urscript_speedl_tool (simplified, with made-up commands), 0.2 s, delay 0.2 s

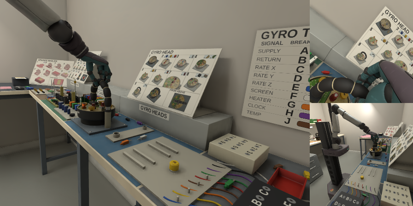R -228 87 745, 15 98 14, 72 -21 67, 19, tips 15 28 124, 24 62 125, 4 62 125, -9 41 58, -21 40 52. Base. Camera 1081, 1 21 98, 100 -7 0

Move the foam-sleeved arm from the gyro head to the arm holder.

speedl(in_tool([-0.001, 0.002, -0.036, 0.00, 0.00, 0.00]), a=5)
rq_move(245)
set_thumb([0.000, 0.000, 0.000])
set_index([0.000, 0.000, 0.000])
set_middle([0.000, 0.000, 0.000])
set_ring([0.000, 0.000, 0.000])
set_little([-0.002, 0.006, -0.006])
set_base([0.000, 0.000, 0.00])
